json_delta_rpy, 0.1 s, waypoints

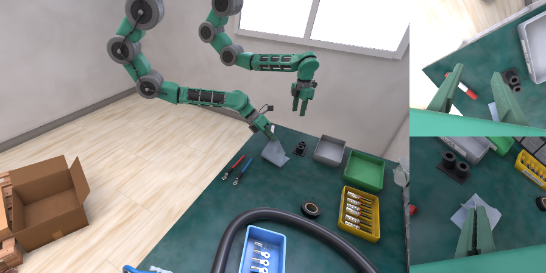R 458 51 844, 74 24 -63, 64 -56 53, 3. L 446 286 888, 9 1 -100, 84 -53 7, 50. Base. Camera 767 -789 1439, -54 62 -57, 74 67 3

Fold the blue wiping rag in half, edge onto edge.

{"right": {"position": {"x": -4.6, "y": 20.1, "z": -16.0}, "rotation": {"roll": -15.6, "pitch": -1.3, "yaw": 16.2}, "grip": 0.04}, "left": {"position": {"x": 0.3, "y": -0.3, "z": 0.1}}, "base": {"forward": 0.5, "left": 0.3, "turn_left": 0.0}}
